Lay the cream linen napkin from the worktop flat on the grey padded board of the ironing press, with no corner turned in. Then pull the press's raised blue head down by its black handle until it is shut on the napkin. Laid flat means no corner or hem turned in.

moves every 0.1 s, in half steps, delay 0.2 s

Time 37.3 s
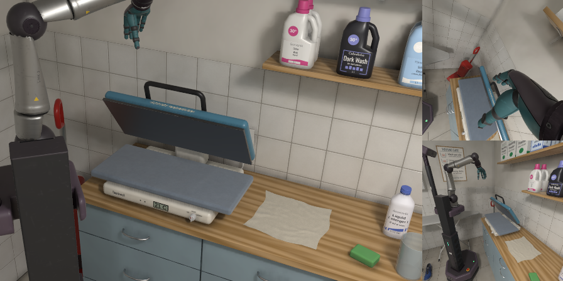C527 R442608636500600500462500592096t515488623i521606624m504606625r487607622l472604602e385580566

hold
R500502500
R500510500e500510500
R499520499e500520500
R499532499e500534500
R499542499e500544500
R500554500e500550500
R500562500e499552499
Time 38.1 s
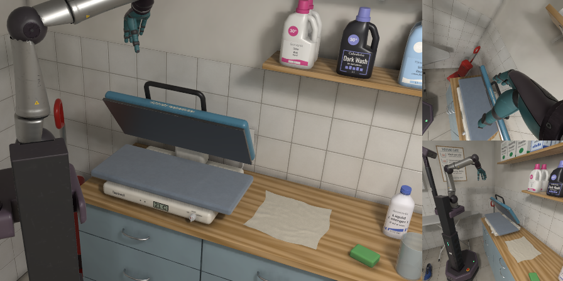C527 R442612636500600500462500592096t515488623i521606624m504606625r487607622l472604602e385583566

R500562500e499552499
R500558497e499552499
R500554497e499552499
R500550500e500552500
R500550500e500552500
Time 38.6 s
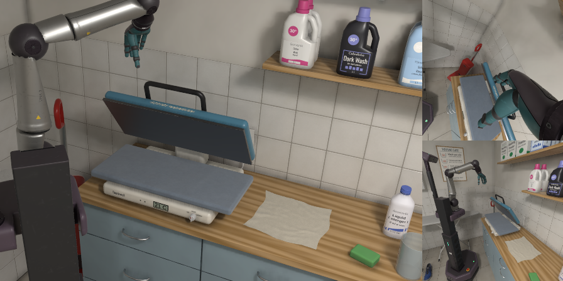C527 R442623636500600500462500592096t515488623i521606624m504606625r487607622l472604602e384593566

R500548500e501552501
R500552500e500552500
R500550500e500552500
R499550499e500552500
R499552499e500552500
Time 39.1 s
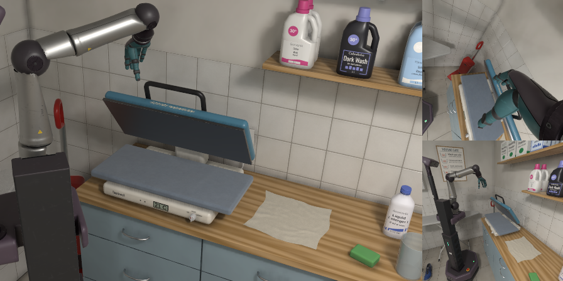C527 R442635636500600500462500592096t515488623i521606624m504606625r487607622l472604602e384604566

R499550499e500552500
R500552500e500552500
R500550500e500552500
R500552500e500552500
R500552500e500552500
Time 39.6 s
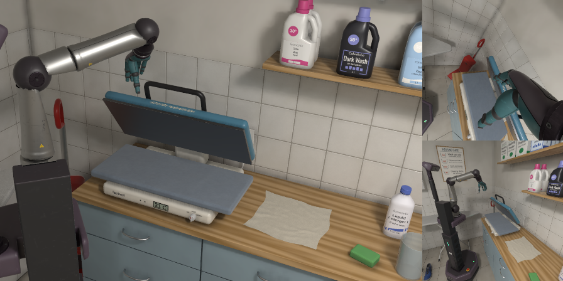C527 R442646636500600500462500592096t515488623i521606624m504606625r487607622l472604602e384615566

R500550500e500552500
R499550499e500552500
R499550499e500552500
R499552499e500552500
R500552500e500552500
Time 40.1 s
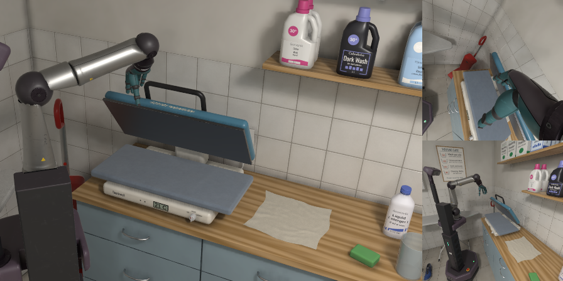C527 R442657636500600500462500592096t515488623i521606624m504606625r487607622l472604602e384626566

R500550500e501552501
R500544500e501552501
R501534499e503548503
R501522499e501534501
R499512499
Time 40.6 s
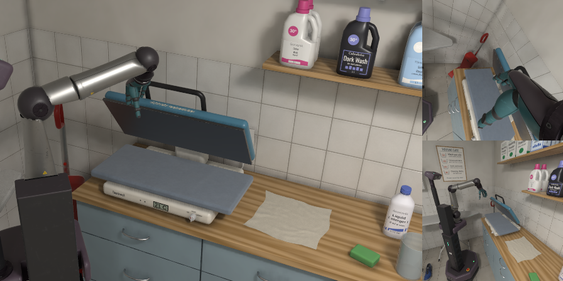C527 R442668636500600500462500592096t515488623i521606624m504606625r487607622l472604602e384638566

hold
hold
hold
R523518490500512500500t500508501i500493501m500492500r500492500l500494503
R546536480500524500500t500512501i500488501m500488500r500488500l500491505
R565550474500534500500t500512501i500486501m500488500r500488500
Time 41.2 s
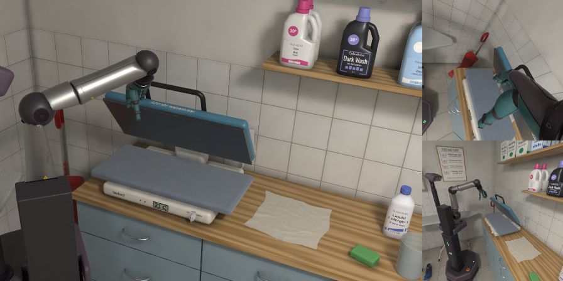C527 R442670636500600500462500592096t515488623i521606624m504606625r487607622l472604602e385642566

R572556473500536500500t500512500i500488500m500488500r500488500l501494503
R577560472500538500500t500503500i500499500m500499500r500494500l501495502
R581564471500540500500t500514500i500494500m500496500r500494500l501493502
R585566472500542500500t500503500i500499500m500499500r500496500
R588568473500544500500t501515500i500492500m500494500
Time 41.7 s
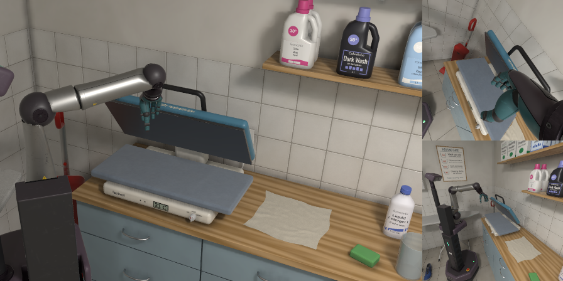C527 R455679631500600500483500599071t515504624i521589626m504591625r488590622l472594608e385642566

R592570474499546499500t500498500i500498500
R595574477499546499500t500507500i500496500m500498500
R596574479500548497500t499494500i500501500m500498500
R599578479500548497500m500499500
R599578482500548497500
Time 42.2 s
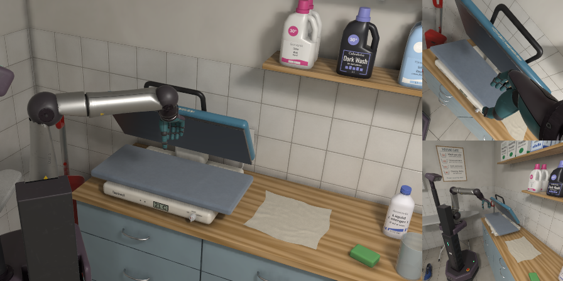C527 R474694626499600500515500599058t515512625i521584626m504587625r488586622l473588609e391642569

R600580483499546499500
R600582486500546500500
R601584487500546500500
R603584489500548497500e568524528
R602584492500548497500
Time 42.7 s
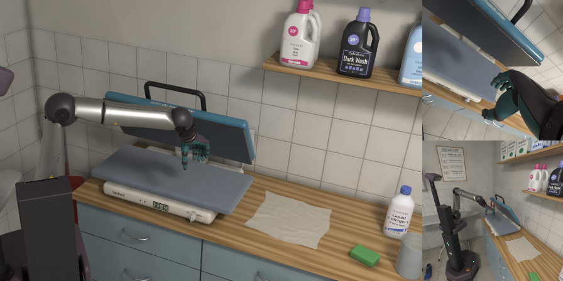C527 R495711622499600500548501588062t515508625i521585626m504586625r488586622l473588609e401644574

R605584498500546497500
R606584505500544497500
R603584513499544499500
R602580519499542499500
R599578524500540497500
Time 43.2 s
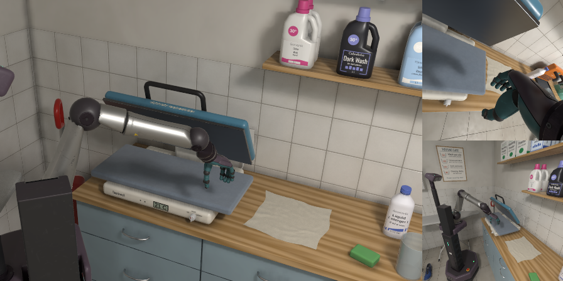C527 R517729620499600500575501567062t515508625i521585626m504586625r488586622l473588609e417651582

R598574528500538497500
R593572532500536497500
R589568533500534497500
R586566536500532497500
R583562536501530499500
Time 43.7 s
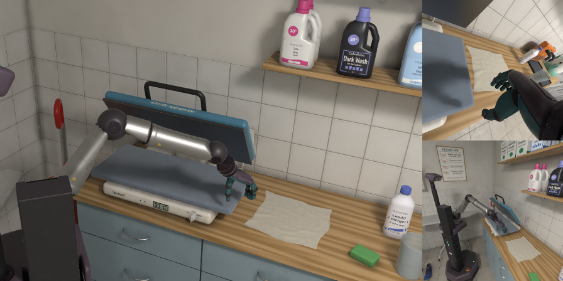C527 R539746625499600500591501542062t515508625i521585626m504586625r488586622l473588609e433666596

R579560537501528499500
R574558535500526500500
R569554535499524499500
R563550532499522499500
R541534525
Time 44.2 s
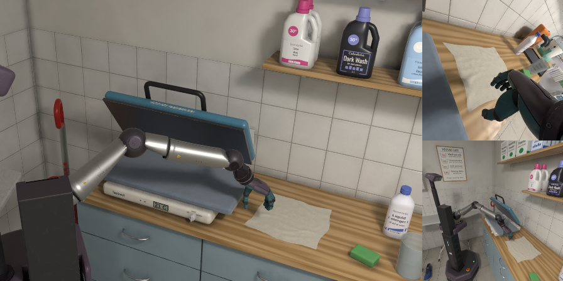C527 R557759632499600500598501521062t515508625i521585626m504586625r488586622l473588609e446688606

R519518512
hold
hold
hold
hold
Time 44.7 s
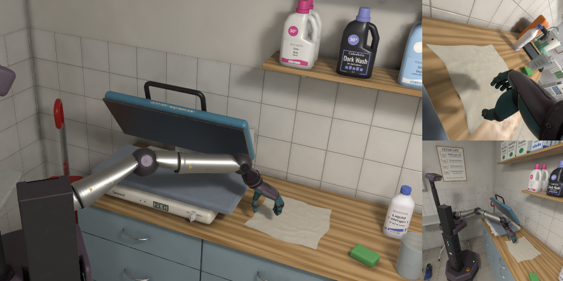C527 R565766637499600500599501511062t515508625i521585626m504586625r488586622l473588609e453704607

hold
hold
R496496498
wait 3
R499500499
hold
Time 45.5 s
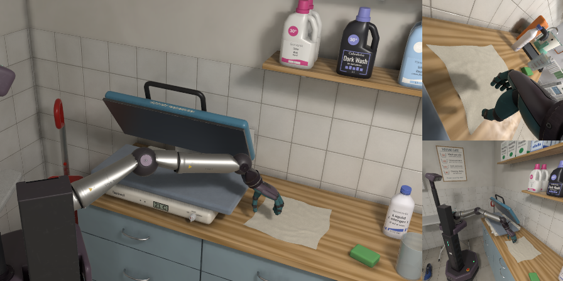C527 R565766637500600500599500512062t515508625i521585626m504586625r488586622l473588609e453704608

R499502499
R497512505501500499500
R495526512500498497500
R493538517
R493542517500498497500
R495540512
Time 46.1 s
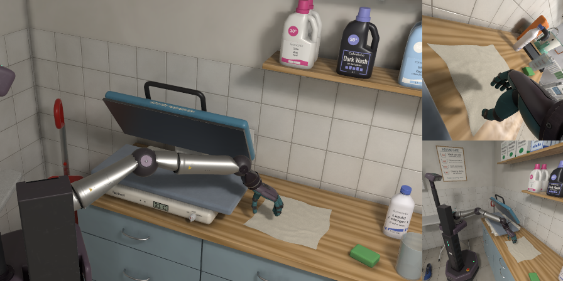C527 R565769638500600500599500512062t515508625i521585626m504586625r488586622l473588609e453704608

R497540508
R497536505
R499530501
R499518490500496500500
R501510477500494500500
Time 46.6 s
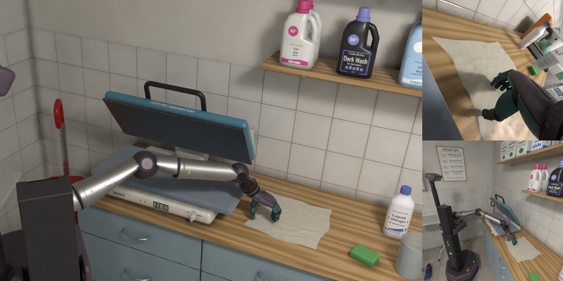C527 R565777640501600500599499513062t515508625i521585626m504586625r488586622l473588609e453708610

R504504462500490500500
R507504454500488500500
R510504445500486500500
R509504441500486500500
R511504434500484500500
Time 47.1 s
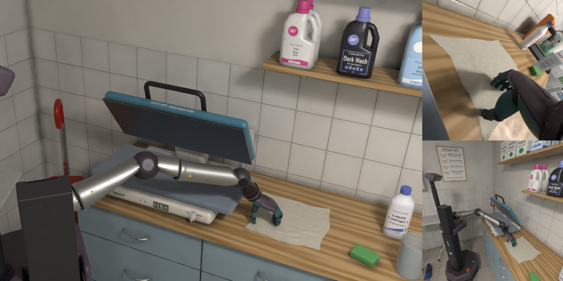C527 R565779636501600500598499518063t516508625i521585626m504586625r488586622l473588609e454707607

R511504431500484500500
R513504430500482500500t499501499
R510504430501482499500
R510504430501482499500
R510502430500482500500t498500500
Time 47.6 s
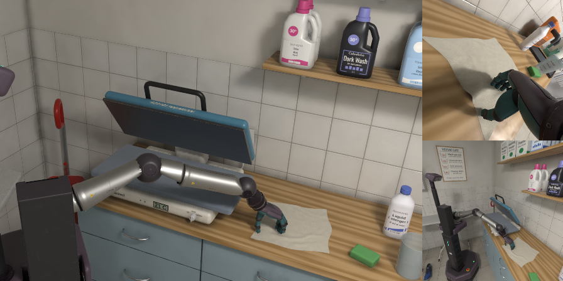C527 R569779622501600500595499530062t516508624i521585626m504585625r488586622l473588609e458704598

R511502431500482500500
R511502431500482500500
R511502434500484500500
R509502438500484500500
R505504458
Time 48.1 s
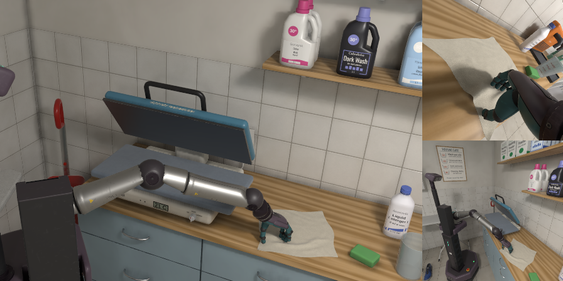C527 R571779608501600500591499542062t514508624i521585626m504585625r488586622l473588609e462703586

R501502475t500500501
hold
hold
Rt500499500
hold
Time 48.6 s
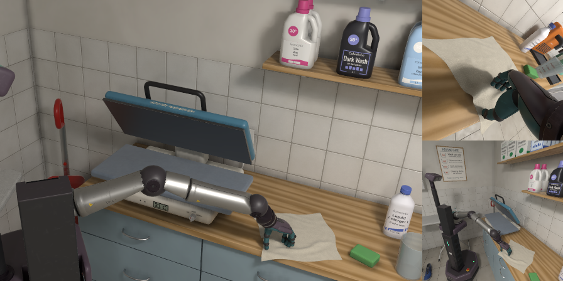C527 R573779601501600500588499547061t515509625i521585626m504586625r488586622l473588609e464704579

R497504500
R500504494
R502504485500498500500
R506504473t499498500
R509504468
R510504467
R509504465
R509504462500498500500r500497500l500496500
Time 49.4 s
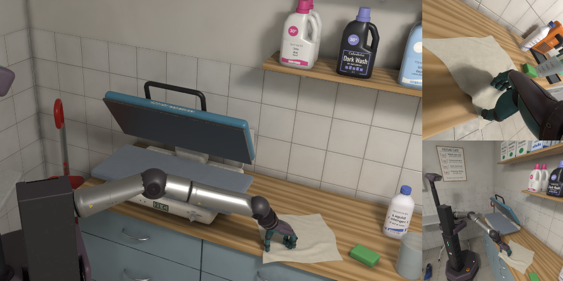C527 R573779599501600500588499548062t515508625i521585626m504586625r488586622l473588609e465706577

R509502462t501505500i500498500m500498500r500494500l500494500
R507494469500502500500t501509500i500496500
R502476487500510503500
R494460511500522503500t500498500i500502500m500501501r500505500l500503501
R485450537499534501500t500494500m500502500e477444561
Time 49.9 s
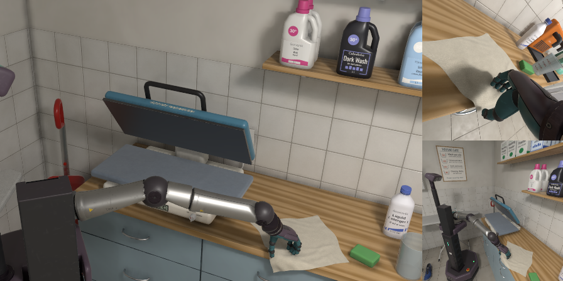C527 R577779591501600501587499548058t515511625i521584626m504584625r488581622l473583609e467710572

R475454557499542501500e465436584
R468460572499546501500l500502499
R463468581499548499500
R461476588499548499500
R462482590499548499500
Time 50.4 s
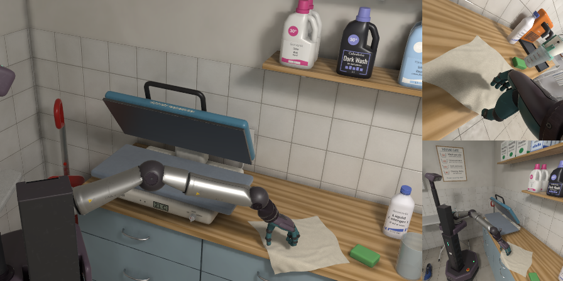C527 R574771598499600500596501527062t515508625i521585626m504586625r488586622l473586610e462700584

R464490589499548499500
R465494587499548499500
R468498587500548500500
R471498588500548500500
R474502585500548500500
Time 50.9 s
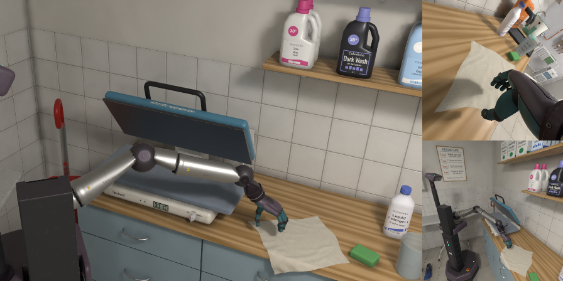C527 R566768617500600500600500492062t515508625i521585626m504586625r488586622l473588609e452698606

R478502568500538500500
R485502540500524500500
hold
hold
R499498499500500500500
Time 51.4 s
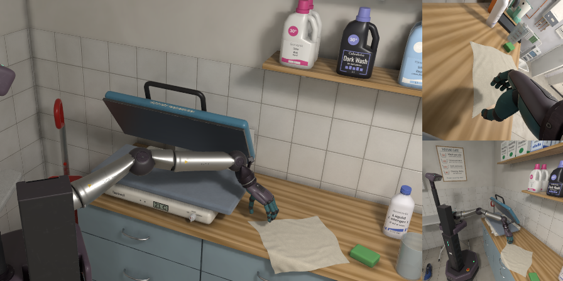C527 R561768633500600500593500463062t515508625i521585626m504586625r488586622l473588609e449708616

R499498499
R497500500t500505500i500495500m500494500r500494500l500493500
R493506501500496500500t500511500i500489500m500488500r500488500l500487500
R488514505499490499500t500511500i500489500m500488500r500488500l500487500
R486520505499488499500t500511500i500489500m500489500r500490500l500494500
R484522506500488497500t500503500i500494500m500495500l500496500
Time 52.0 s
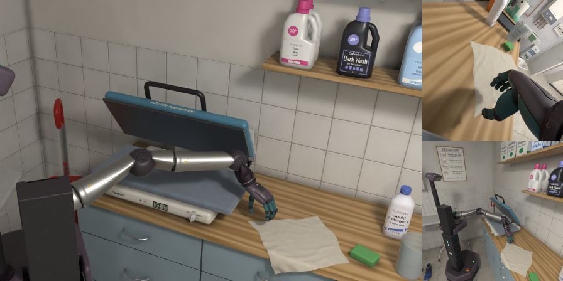C527 R561768634500600500592500462054t515512625i521581626m504581625r488581622l473581609e449709616

R487524506500492497500t500503500i500496500m500497500
R490522504500494497500i500498500
R494522502500496500500t500507499i500496499m500498500
R496522498t500503499i500499499m500499500
R497522497t500501500i500501500
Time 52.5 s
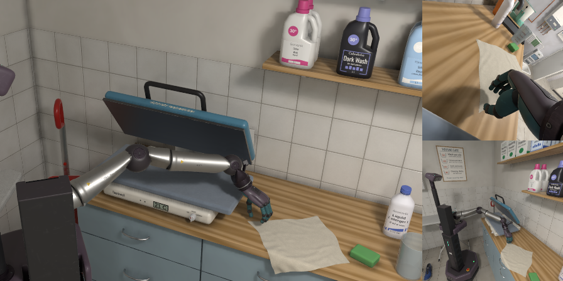C527 R559773635501600500595499469034t515521625i521570626m504570625r488571622l472572609e446707619

R497522497m500501500
R499522499
R499520499
hold
R499510499
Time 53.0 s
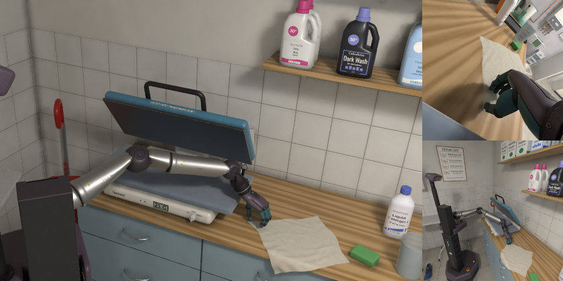C527 R558778635501600500595499470031t515523625i521570625m504570625r488571622l472572609e446709620

hold
hold
Rt501501500
hold
R496510498499500499500t501506500i500495500m500495500r500495500l500495500
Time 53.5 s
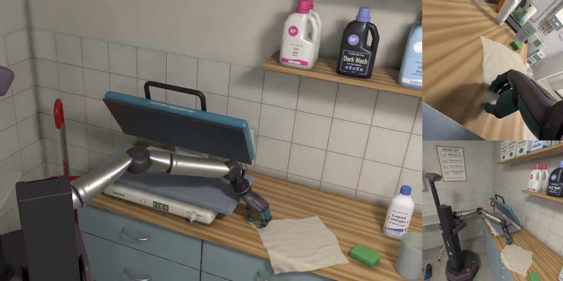C527 R558779635501600500595499470032t514523624i521570625m504570625r488571622l472572609e446709619

hold
R497512497497500497500i500494500m500495500r500495500l500495500
Rt501506500i500494500m500495500r500494500l500495500
Rt501506500i500494500m500495500r500495500l500495500
Rt501507500i500494500m500495500r500494500l500495500
Rt501508499i500494500m500495500r500494500l500495500
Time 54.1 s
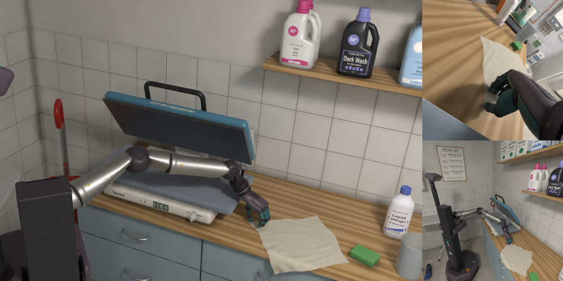C527 R558779635501600500595498470024t514525625i521564626m504564625r488565622l472566609e446709620

Rt501509499i500494500m500495500r500494500l500495500
Rt501510499i500494500m500495500r500494500l500495500
Ri500494499m500495500r500494500l500495500
Rt501509499i500493499m500495500r500494500l500495500
Rt501509499i500494499m500495500r500494500l500495500
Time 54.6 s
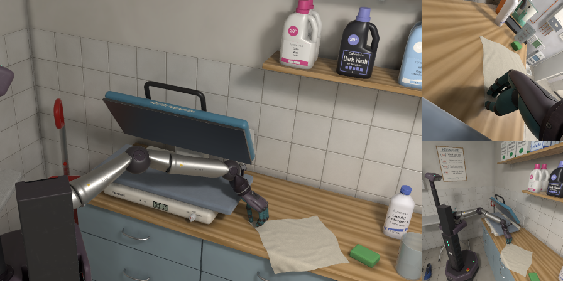C527 R558779636502600499595498470012t514528625i521555626m504557625r488556622l472558609e446709620

Rt501509499m500495500r500495499l501495500
Rt501509499m500495500l501495500
Rt501509500m500496500
Rt501509499
R499512496t501510499
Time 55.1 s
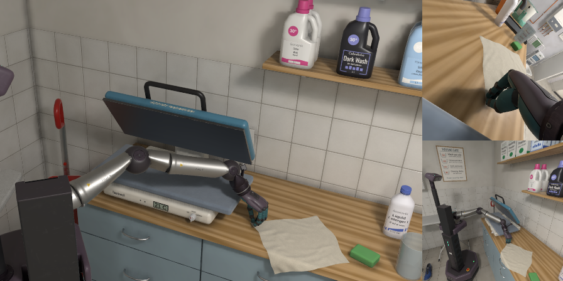C527 R558779635502600499595498470000t514534625i521547625m504549626r487547621l472551609e446709620

R496504490501500499500t501511498
R494496487t502518494i499493497m500496498
R488484484503500500500t503529488i498486494m500493496
R485474484504500502500t505535481i497481490m501490494
R484462485506500500500t505533482
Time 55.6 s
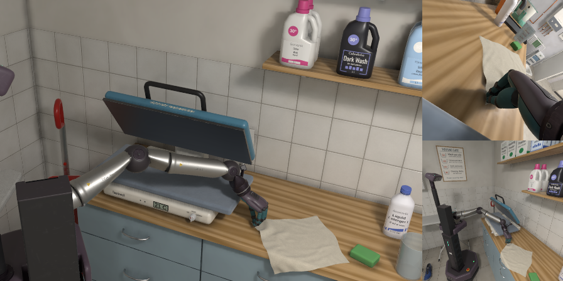C527 R558778635502600500595498470000t515539626i521549625m504547626r487547621l473549609e445708620

R484464485t506531483i497481491
R488474489503500500500
R493486493t502496501i499501500m502504500r500504500l500503500
Rl500504500
hold
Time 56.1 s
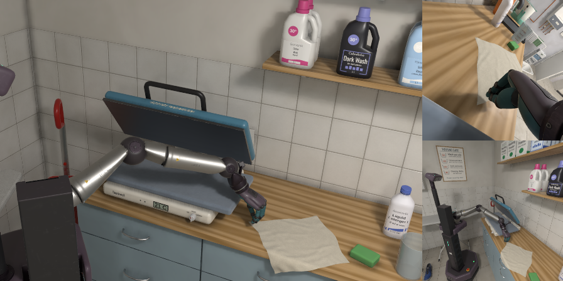C527 R555773632501600503595499470000t513547623i522549625m502546625r487547621l473549609e442700620

Rt503517493i498489495m501497497
Rt503518493i498488495m500496498
Rt502510496i499493497m500498499
R501498501t502505497i500495498m499500500r500502501l499502500
R507500505499498501500t501492500i501508501m499508501r500509501l498510501
